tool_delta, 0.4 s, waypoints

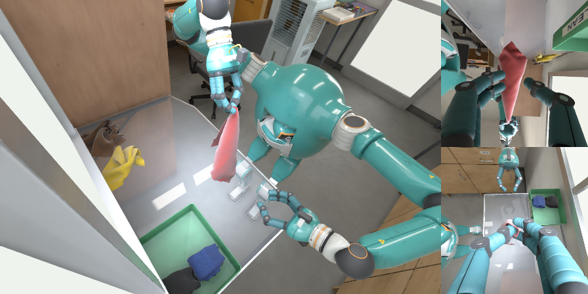R 72 361 421, 29 82 -50, -78 -10 -62, 0, tips 0 -5 145, 12 5 148, -12 3 146. L 204 554 254, -58 40 71, -77 1 -64, 30, tips 0 24 145, 12 -23 146, -12 -23 146. Base. Camera 1574, 9 78 62, 99 -12 0

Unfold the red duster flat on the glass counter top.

Rt500523486i500480489m500482491 L500500500500500500501t500500500i500500500m500499500 B500500500
